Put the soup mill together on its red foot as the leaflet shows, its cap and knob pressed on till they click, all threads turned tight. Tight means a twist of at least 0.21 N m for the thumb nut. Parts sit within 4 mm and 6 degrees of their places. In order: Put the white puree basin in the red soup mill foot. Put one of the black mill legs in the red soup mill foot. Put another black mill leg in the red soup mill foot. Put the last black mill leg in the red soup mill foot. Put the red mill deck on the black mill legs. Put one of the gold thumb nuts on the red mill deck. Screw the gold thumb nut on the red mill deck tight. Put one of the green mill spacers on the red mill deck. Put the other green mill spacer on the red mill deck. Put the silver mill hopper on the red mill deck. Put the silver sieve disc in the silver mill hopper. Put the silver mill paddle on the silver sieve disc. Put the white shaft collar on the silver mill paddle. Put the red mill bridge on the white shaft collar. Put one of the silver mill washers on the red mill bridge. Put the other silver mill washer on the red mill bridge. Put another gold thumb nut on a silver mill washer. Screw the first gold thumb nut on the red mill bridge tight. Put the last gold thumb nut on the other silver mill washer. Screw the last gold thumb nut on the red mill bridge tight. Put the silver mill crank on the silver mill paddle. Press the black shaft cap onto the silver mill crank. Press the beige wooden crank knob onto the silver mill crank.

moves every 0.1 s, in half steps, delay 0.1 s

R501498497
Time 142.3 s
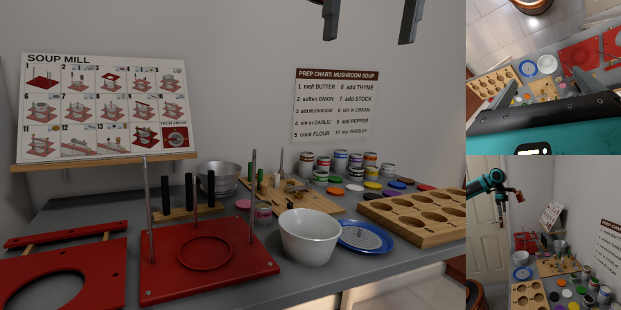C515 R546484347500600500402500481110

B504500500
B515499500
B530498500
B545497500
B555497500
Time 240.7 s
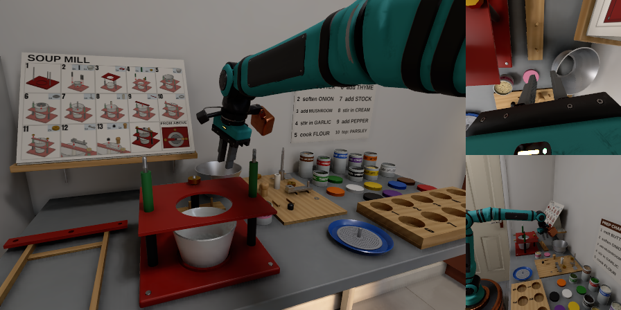C515 R494554423483596524439471574028

R544544587510488512500
R530540564509492508500
R515526535506496505500
hold
hold
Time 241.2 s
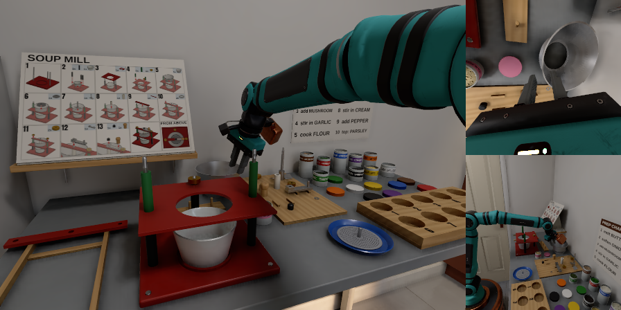C515 R501563439474593527436462567028

hold
R495518506
R489538512502500499500
R486552515
R488548514
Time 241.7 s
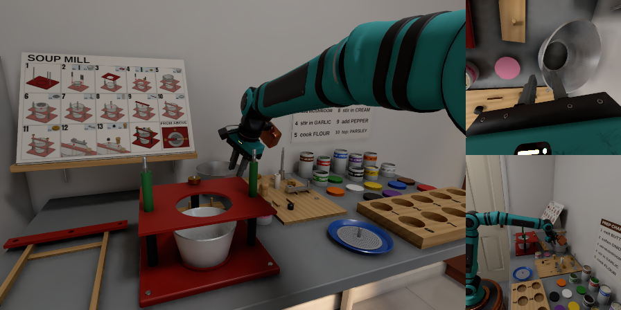C515 R500568441474592528436462567028

R490536509
R494524506
R497512503
hold
hold
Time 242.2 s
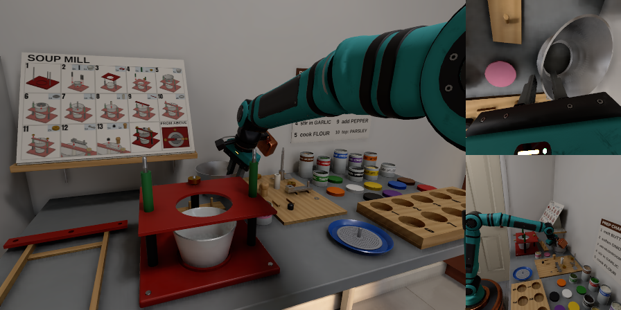C515 R498574442474592528436462567028

R501496497500500500472
hold
hold
hold
hold
hold
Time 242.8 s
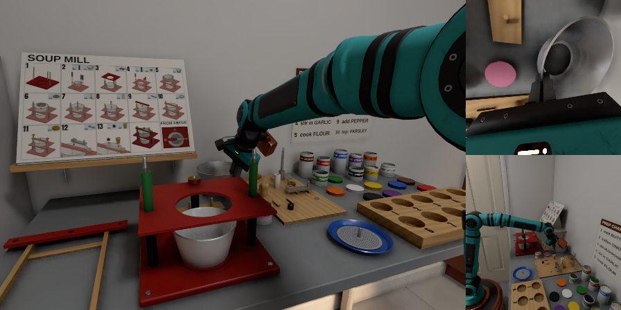C515 R498574442474592528436462567003

R499466498
R499432498501500502500
R500392500
R501368497
R501356497
R501354497
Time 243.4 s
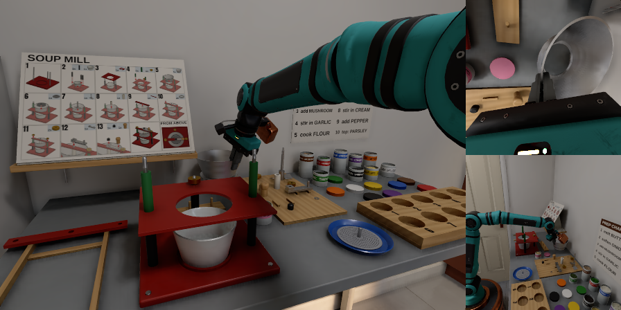C515 R498556442474593528436462567003

R502356499
R502358499
R501358497
R501360489
R499372465
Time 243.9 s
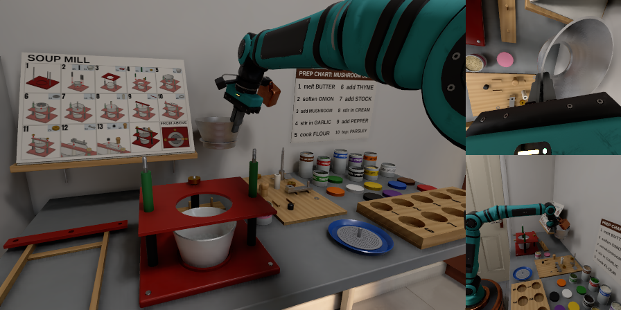C515 R498526442474593528436462567003

R498392434
R498434400
R497474377
R496510367
R498526365
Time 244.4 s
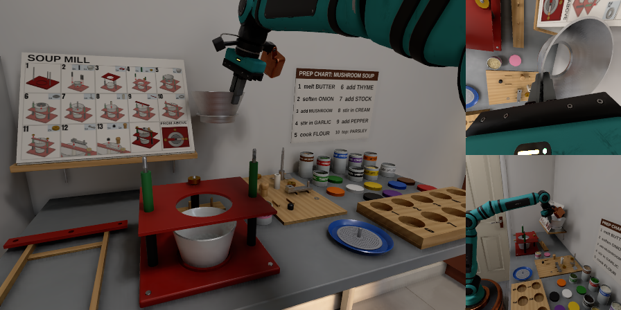C515 R498510428474593528436462567003

R498532365
R500534364
R498534365
R498534365
R498534365
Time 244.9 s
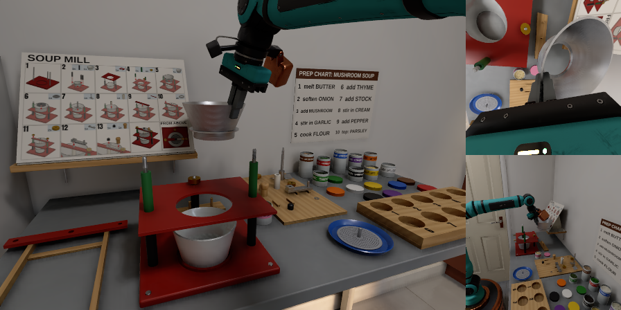C515 R498518399474593528436462567003

R498534365
R498532365502500499500
R498534366
R498536371
R499540381
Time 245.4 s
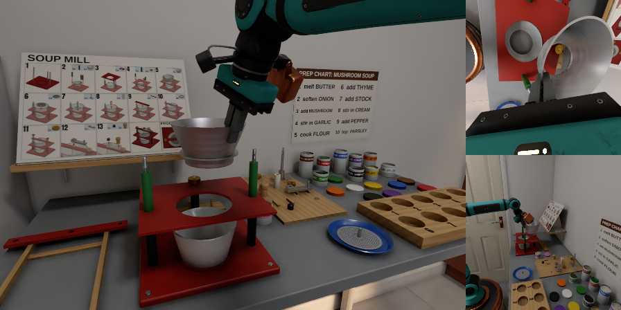C515 R497526370475593529436462567003

R500546412
R500548448
R501536477
R500516492
hold
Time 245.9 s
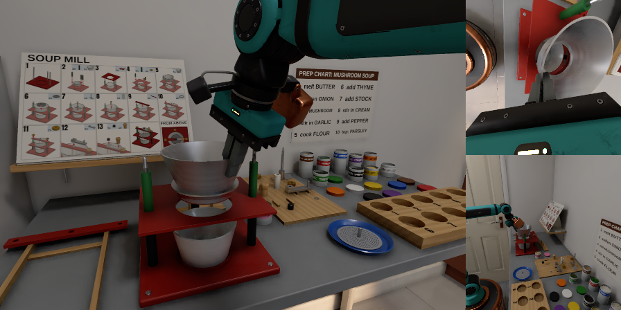C515 R497537353475593528436462567003

hold
hold
hold
R499496498503500503500
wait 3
R499522498
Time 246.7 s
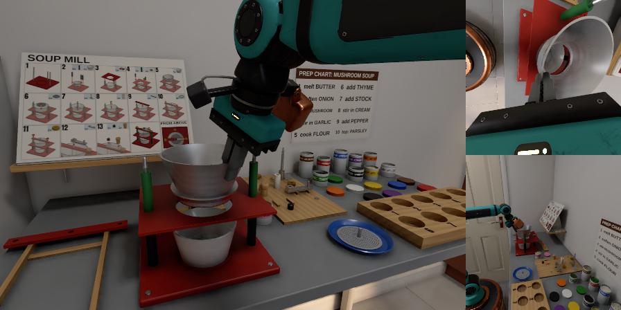C515 R497537353474592529436462567003

R499544496
R499552496
R499538496
R499518498
hold
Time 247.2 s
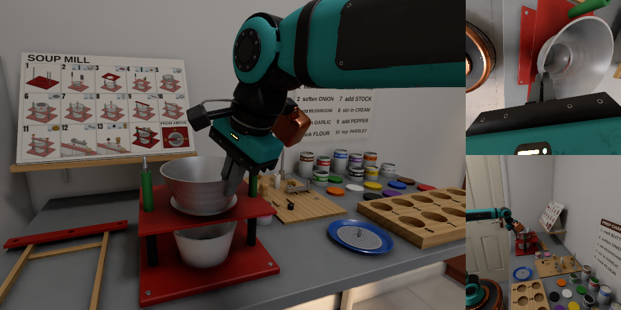C515 R496545353474592529436462567003

R501498497
hold
hold
R501500497500500500517
hold
hold
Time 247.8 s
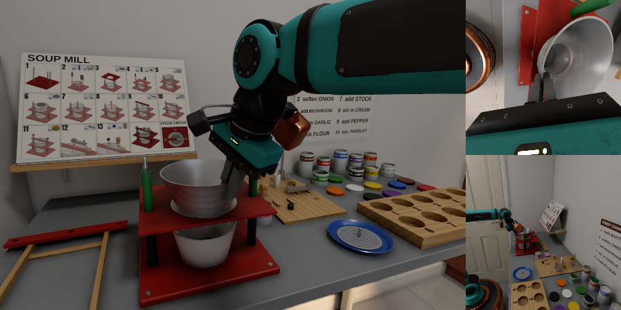C515 R496546353474592529436461567020

R499498498
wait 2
R509470489
R519440481
R546418479499500496500
R569422487498498492500
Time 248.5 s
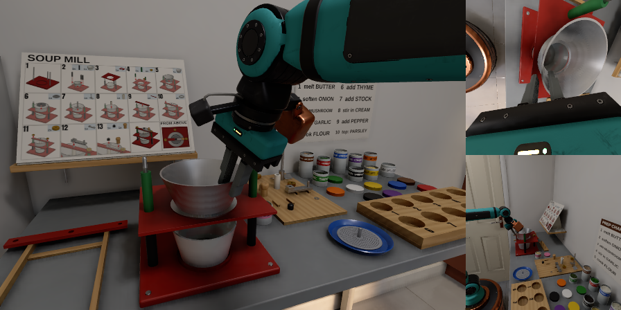C515 R499539351475592529436462567020

R591464509496498489500
R604512531495498485504
R609552548495498483500
R611566555494498481500
R611570555494498481500
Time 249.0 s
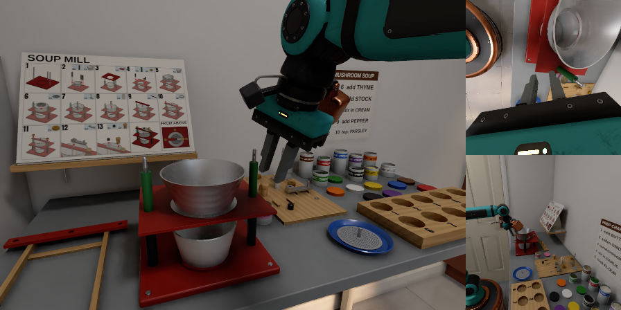C515 R518538356482595526432469567024

R611570555494498481500
R611570555494498481500
R613568555496498480500
R611570555495498478500
R613568553495498478500
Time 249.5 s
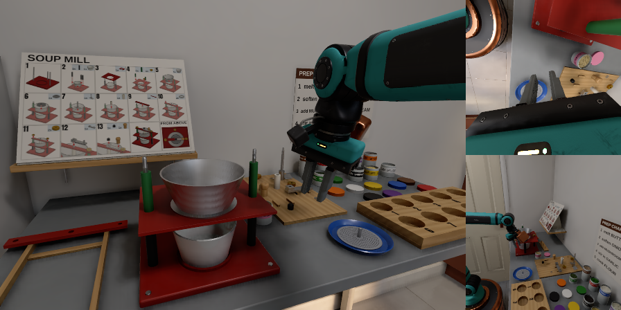C515 R544555369495598521427482566024

R611568553494498481500
R611568553494498481500
R609568554494498481500
R604564551494498481500
R584558541495498485500
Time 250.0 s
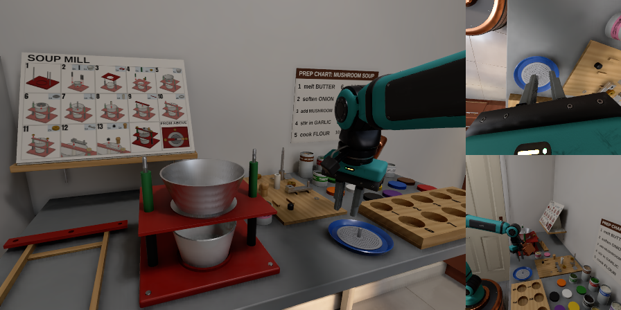C515 R567569381508598516425495566024

R561550527
R534534515500500494500
hold
R504504501
hold
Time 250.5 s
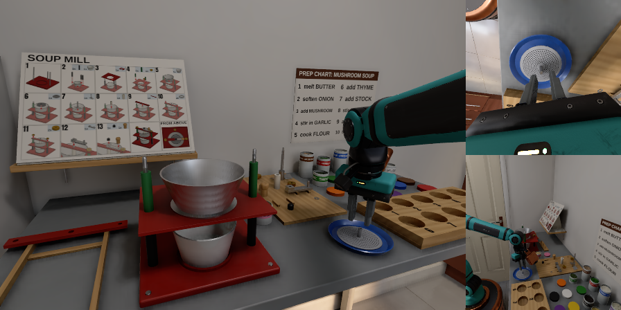C515 R575576385512598515424500565024

hold
R506524498499500498500
R511546496
R511556496
R508544498
R501522497
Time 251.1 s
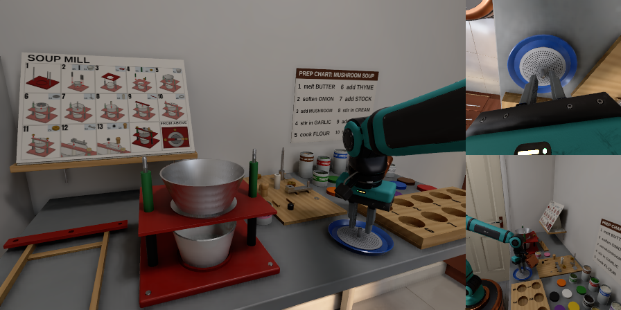C515 R576583385513598515424501565024

R499510498
hold
R499498498500500500476
hold
hold
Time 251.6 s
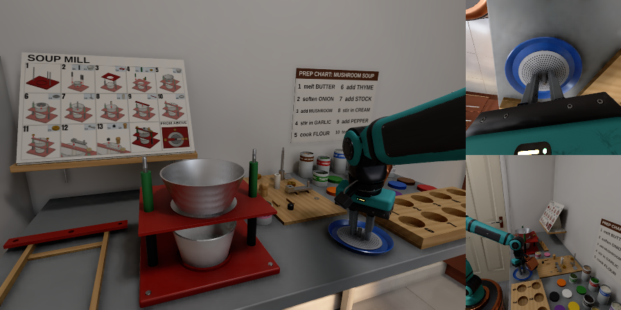C515 R576585385513598515424501565008

hold
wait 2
R499466498
R499430498
R499390498
R499370498
